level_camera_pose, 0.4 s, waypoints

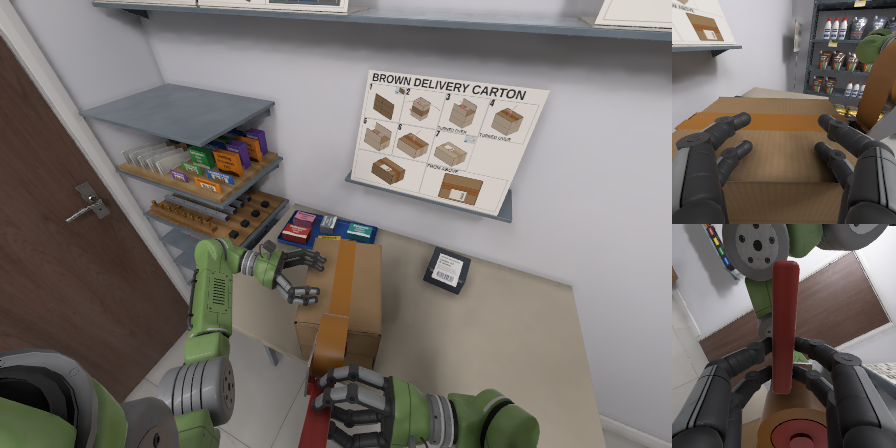R -19 466 115, -99 0 12, 6 -89 46, 15, tips 19 -16 146, 18 16 146, -18 14 145, -18 -18 146. L -47 552 399, 97 21 -12, -13 0 -99, 74, tips 19 45 146, 18 -45 147, -18 -46 147, -18 46 147. Base. Camera 786, 0 68 73, 100 0 0
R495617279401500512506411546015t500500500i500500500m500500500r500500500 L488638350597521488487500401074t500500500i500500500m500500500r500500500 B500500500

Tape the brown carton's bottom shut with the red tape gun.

R496615281401500512505410543001t500525487i499466481m499470483r499536481 L488640349597522488487500401075m500504499r500499500
